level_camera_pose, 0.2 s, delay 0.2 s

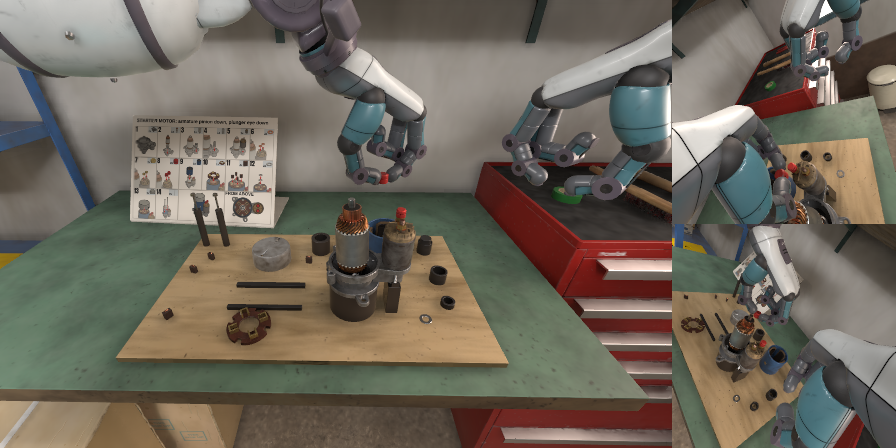R 248 140 309, 0 100 0, -52 0 86, 7, tips 24 39 134, 26 78 136, 9 54 93. L 65 167 391, 0 100 0, -87 0 -50, 3, tips 24 -41 133, 27 -72 135, 9 -56 79. Base. Camera 437, 0 52 86, 100 0 0
R562535327500600500448500586007t500500500i500500500m500500500 L516542348500600500413500450003t500500500i500500500m500500500 B500500500

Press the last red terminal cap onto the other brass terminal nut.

L524554349500600500417500445000t501495498i501505498
